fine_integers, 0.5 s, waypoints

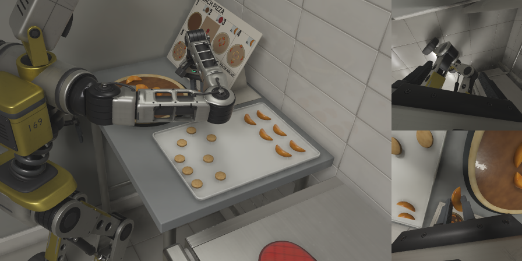R 463 -263 924, 8 -5 -100, -11 99 -6, 22. L 212 164 682, -6 -23 -97, 59 -79 16, 110. Base. Camera -603 -869 1722, 68 39 -62, 52 -85 4
46327,-26338,92412,-1762,30534,-872,2192,21173,16370,68175,27879,8984,-1847,11000,0,0,0

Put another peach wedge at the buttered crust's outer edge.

49868,-16112,91888,-12699,27891,-1595,1811,21164,16368,68171,27874,8981,-1850,11000,-19,0,-3
